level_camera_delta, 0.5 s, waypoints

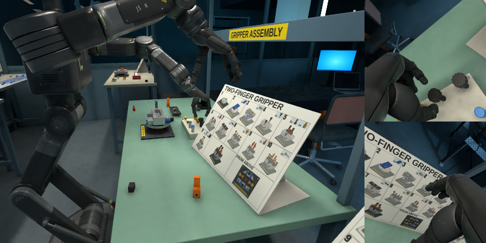R 89 100 605, 0 100 0, 98 0 20, 96, tips 15 -12 123, 21 106 124, 4 106 125, -13 107 122, -28 104 102. L 92 332 977, 0 100 0, -98 0 -20, 23, tips 15 -21 124, 15 -73 125, 6 -44 74, -10 -40 66, -21 -39 60. Base. Camera 429, 0 35 94, 100 0 0

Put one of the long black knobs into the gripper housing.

R500500500500500500500 L501520499500500500496t500497500i499502500m500500500r500500500l500500500 B500500500
